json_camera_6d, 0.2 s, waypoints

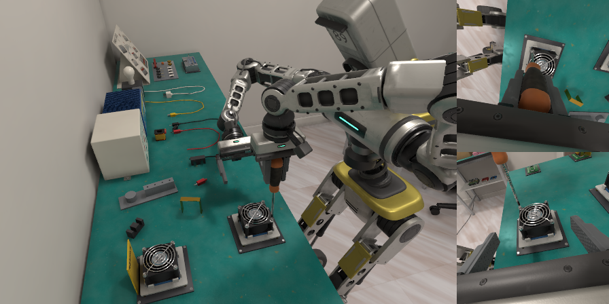R 49 69 863, 24 83 -50, -97 18 -18, 110. L 111 59 704, 3 80 59, -97 17 -17, 29. Base. Camera 694, -3 -80 -59
{"right": {"position": [0.049, 0.069, 0.863], "rotation": [0.059, -0.531, -0.845, -0.968, 0.177, -0.179], "gripper": 0.110}, "left": {"position": [0.111, 0.059, 0.704], "rotation": [0.238, 0.570, -0.787, -0.971, 0.167, -0.173], "gripper": 0.029}, "base": [0.000, 0.000, 0.000]}

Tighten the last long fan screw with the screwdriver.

{"right": {"position": [0.049, 0.069, 0.863], "rotation": [0.059, -0.531, -0.845, -0.968, 0.176, -0.179], "gripper": 0.110}, "left": {"position": [0.111, 0.062, 0.706], "rotation": [0.235, 0.570, -0.787, -0.971, 0.166, -0.170], "gripper": 0.000}, "base": [0.000, 0.000, 0.000]}
